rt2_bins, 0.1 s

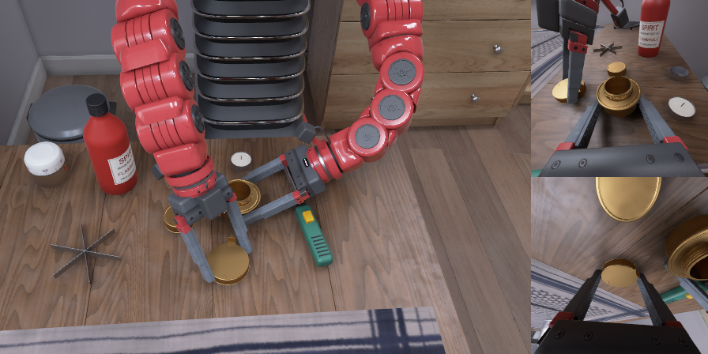R 783 -93 19, 37 29 -88, -62 78 0, 66. L 670 -62 16, 15 -88 -45, -99 -17 0, 63. Camera 1193 -94 697, -64 8 -76, 8 100 4

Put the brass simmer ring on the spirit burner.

0 128 128 139 128 128 128 76 128 128 128 128 128 128 84
